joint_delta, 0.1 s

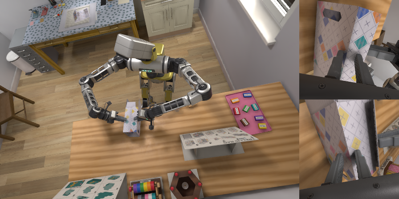R joints 91 47 -82 89 -54 76 30, 467 -109 142, -12 66 -74, -14 73 67, 24. L joints 112 38 -110 107 -55 34 64, 450 -10 151, 14 -73 -67, 13 -66 74, 24. Torso joints 336. Base. Camera 747 310 1178, -40 -23 -89, -21 96 -16

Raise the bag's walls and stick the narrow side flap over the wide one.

R500500500500500500499499 L499500500500500500499499 B500500500
